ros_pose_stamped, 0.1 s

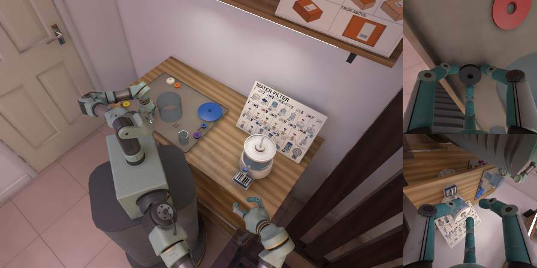R 355 -249 299, -1 77 -64, -1 64 77, 40, tips 0 -28 147, 24 14 147, -24 14 147. L 123 554 19, 0 0 -100, 77 64 0, 49, tips 0 33 146, 28 -16 147, -28 -16 146. Base. Camera 91 -537 1268, 19 56 -81, 94 -34 -2
right_pose: {position: {x: 0.3545, y: -0.2490, z: 0.2985}, orientation: {x: 0.005, y: -0.907, z: -0.422, w: 0.004}}
right_gripper: {position: 0.0402}
right_thumb: {thumb_x: 0.0000, thumb_y: -0.0283, thumb_z: 0.1466}
right_index: {index_x: 0.0244, index_y: 0.0137, index_z: 0.1468}
right_middle: {middle_x: -0.0241, middle_y: 0.0141, middle_z: 0.1468}
left_pose: {position: {x: 0.1225, y: 0.5536, z: 0.0191}, orientation: {x: 0.424, y: 0.906, z: 0.001, w: 0.001}}
left_gripper: {position: 0.0490}
left_thumb: {thumb_x: 0.0000, thumb_y: 0.0327, thumb_z: 0.1463}
left_index: {index_x: 0.0279, index_y: -0.0162, index_z: 0.1465}
left_middle: {middle_x: -0.0281, middle_y: -0.0165, middle_z: 0.1464}
base: {forward: 0.0000, left: 0.0000, turn_left: 0.000}

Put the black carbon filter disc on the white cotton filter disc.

right_pose: {position: {x: 0.3544, y: -0.2489, z: 0.2986}, orientation: {x: 0.005, y: -0.906, z: -0.422, w: 0.004}}
right_thumb: {thumb_x: 0.0000, thumb_y: -0.0290, thumb_z: 0.1474}
right_index: {index_x: 0.0244, index_y: 0.0136, index_z: 0.1468}
right_middle: {middle_x: -0.0247, middle_y: 0.0137, middle_z: 0.1469}
left_pose: {position: {x: 0.1224, y: 0.5535, z: 0.0191}, orientation: {x: 0.424, y: 0.906, z: 0.001, w: 0.001}}
left_gripper: {position: 0.0420}
left_thumb: {thumb_x: 0.0000, thumb_y: 0.0287, thumb_z: 0.1463}
left_index: {index_x: 0.0239, index_y: -0.0132, index_z: 0.1465}
left_middle: {middle_x: -0.0241, middle_y: -0.0145, middle_z: 0.1464}
base: {forward: 0.0001, left: -0.0002, turn_left: 0.000}
